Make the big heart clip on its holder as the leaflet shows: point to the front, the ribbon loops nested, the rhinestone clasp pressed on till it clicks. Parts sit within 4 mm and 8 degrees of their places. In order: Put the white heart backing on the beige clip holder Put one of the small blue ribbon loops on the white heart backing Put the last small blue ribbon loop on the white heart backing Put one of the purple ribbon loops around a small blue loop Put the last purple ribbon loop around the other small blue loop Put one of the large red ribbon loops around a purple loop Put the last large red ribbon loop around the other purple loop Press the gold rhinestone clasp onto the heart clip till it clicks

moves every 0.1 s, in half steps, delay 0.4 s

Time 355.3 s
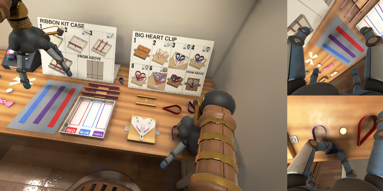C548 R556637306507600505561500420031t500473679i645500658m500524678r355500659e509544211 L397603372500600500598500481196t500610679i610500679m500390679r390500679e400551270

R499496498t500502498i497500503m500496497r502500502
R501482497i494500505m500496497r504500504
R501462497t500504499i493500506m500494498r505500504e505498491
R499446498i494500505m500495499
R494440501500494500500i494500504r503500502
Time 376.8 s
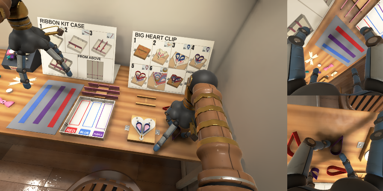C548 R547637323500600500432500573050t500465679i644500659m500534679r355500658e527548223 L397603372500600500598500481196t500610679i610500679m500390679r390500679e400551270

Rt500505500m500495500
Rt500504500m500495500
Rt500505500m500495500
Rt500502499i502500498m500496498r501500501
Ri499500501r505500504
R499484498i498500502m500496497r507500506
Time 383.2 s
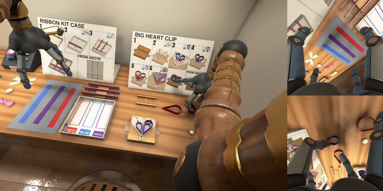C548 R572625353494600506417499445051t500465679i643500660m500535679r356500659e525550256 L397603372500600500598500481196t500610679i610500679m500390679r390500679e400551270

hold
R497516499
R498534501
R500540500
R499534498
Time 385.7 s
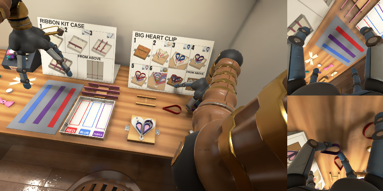C548 R573631354495600507418500442036t500472679i639500663m500527679r359500662e525550259 L397603372500600500598500481196t500610679i610500679m500390679r390500679e400551270

R445496474498566501500
R443500475500568500500
R441500476501568502500
R440500474501570502500
R438500475501572502500
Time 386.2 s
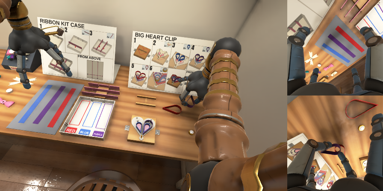C548 R563621350499600508402500481036t500472679i636500666m500527679r365500666e526551248 L397603372500600500598500481196t500610679i610500679m500390679r390500679e400551270

R438500475499572503500
R438500475499572503500
R438500475500572500500
R438500475500574500500
R438500473499576503500
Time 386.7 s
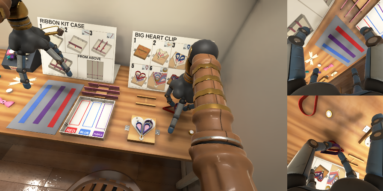C548 R547621343505600508412500547036t500472679i635500666m500527679r365500667e527550235 L397603372500600500598500481196t500610679i610500679m500390679r390500679e400551270

R436498474499576503500
R436498474500576500500
R438500473500576500500
R438500473499576503500
R438498473499576503500
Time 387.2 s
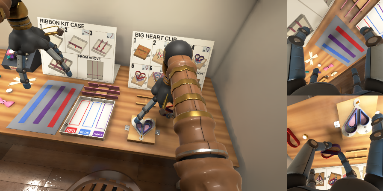C548 R530622336508600503464500593036t500472679i635500666m500527679r365500667e525550230 L397603372500600500598500481196t500610679i610500679m500390679r390500679e400551270

R438500475500576500500
R440502474500572500500
R449506479499562503500
R469520485499538503500
R489528494501514502500
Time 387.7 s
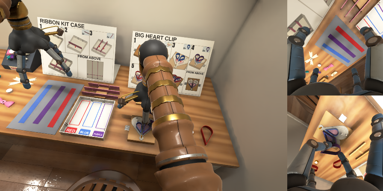C548 R512621329508600497536500593036t500472679i635500666m500527679r365500667e522549228 L397603372500600500598500481196t500610679i610500679m500390679r390500679e400551270

R498518496
hold
R502498499500500500500
hold
R499500498
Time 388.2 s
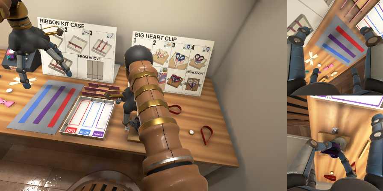C548 R503626326507600494568500573036t500472679i635500666m500527679r365500667e520549228 L397603372500600500598500481196t500610679i610500679m500390679r390500679e400551270

hold
R497502499502500499500
R496504500501502497500
R496506500
R498506501502500499500
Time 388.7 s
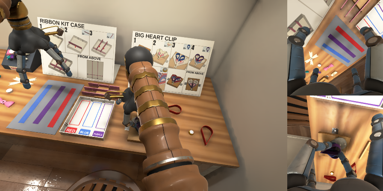C548 R503626326506600494568500573036t500472679i635500666m500527679r365500667e520549228 L397603372500600500598500481196t500610679i610500679m500390679r390500679e400551270

R501506502
R501506502
R501510502
R500512500
R499512498
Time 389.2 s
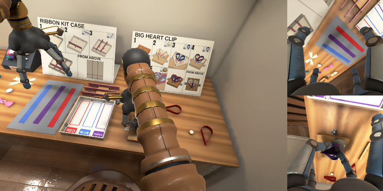C548 R502628326508600495569498573036t500472679i635500666m500527679r365500667e520549228 L397603372500600500598500481196t500610679i610500679m500390679r390500679e400551270

R501510497
hold
hold
Ri499500501m500496499
Rt500501499i499500500m500498499
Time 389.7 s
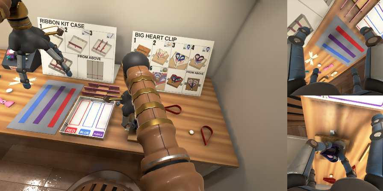C548 R502631327508600495569498573035t500472679i635500666m500527679r365500667e520549229 L397603372500600500598500481196t500610679i610500679m500390679r390500679e400551270

Rt500499500i500500499m500501500
Ri501500499
Rt500498500m500502500
Rt500497500i501500500m500502500
Rt500496500m500504500
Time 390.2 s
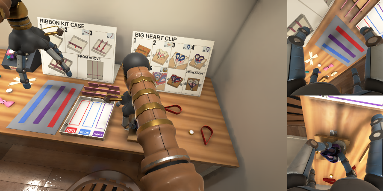C548 R502631327508600495569498573036t500472679i634500667m500527679r365500667e520549229 L397603372500600500598500481196t500610679i610500679m500390679r390500679e400551270

Rt500491500i504500497m500510500r495500496
Rt500491500i507500494m500511500r492500494
Ri508500493r491500493
Ri506500495r493500494
Ri504500497
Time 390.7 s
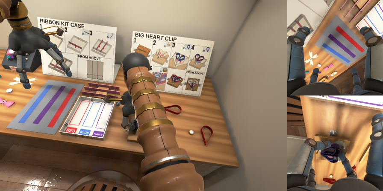C548 R502631327508600495569498573044t500468679i636500666m500531679r365500667e520549229 L397603372500600500598500481196t500610679i610500679m500390679r390500679e400551270

Rt500499500r498500498
R499486498i501500499r497500497
R502468499
R525462511501496502500r496500496
R553466526501490502500i503500497
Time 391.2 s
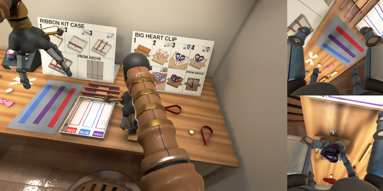C548 R502631327508600495569498573062t500459679i646500658m500541679r357500660e520549229 L397603372500600500598500481196t500610679i610500679m500390679r390500679e400551270

R578480537502486504500
R592492544502484504500
R596498547502484504500
R596498547502484504500
R597498546503482503500
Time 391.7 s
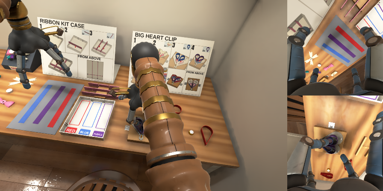C548 R510623331507600496565498576063t500459679i643500660m500541679r357500660e520550230 L397603372500600500598500481196t500610679i610500679m500390679r390500679e400551270

R597498546504482505500
R592502544502484504500
R589506541502486504500
R561516529503490501500
R527528512502494499500
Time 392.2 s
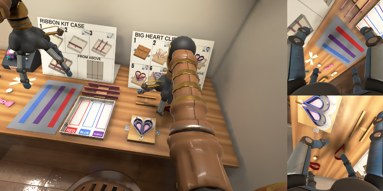C548 R536623344502600499551500586063t500459679i644500660m500541679r357500660e521551240 L397603372500600500598500481196t500610679i610500679m500390679r390500679e400551270

R505524502
R500510496
hold
hold
R500516500
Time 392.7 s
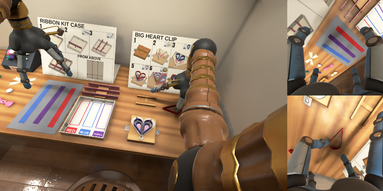C548 R552628353499600499542501591063t500459679i644500660m500541679r357500660e523551253 L397603372500600500598500481196t500610679i610500679m500390679r390500679e400551270

R500534500
R499538498
R499532498
R499518498
R498506496
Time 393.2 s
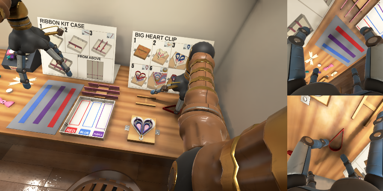C548 R552631352500600500542500591063t500459679i644500660m500541679r357500660e523551253 L397603372500600500598500481196t500610679i610500679m500390679r390500679e400551270

hold
hold
Rt500503500i502500498m500496500r497500497
Rt500505500m500494500
hold
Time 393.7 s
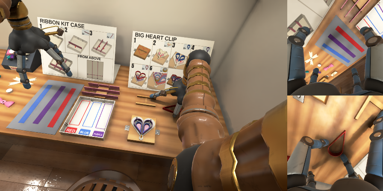C548 R552637352500600500542500591063t500459679i644500660m500541679r357500660e523551254 L397603372500600500598500481196t500610679i610500679m500390679r390500679e400551270

Rt500505500i503500497m500494499
Rt500505500m500494499
Rt500505500m500494500
R499494498t500501499m500498499
R499478498t500502499i501500499m500496498r499500499
R499458498i500499500r501500500
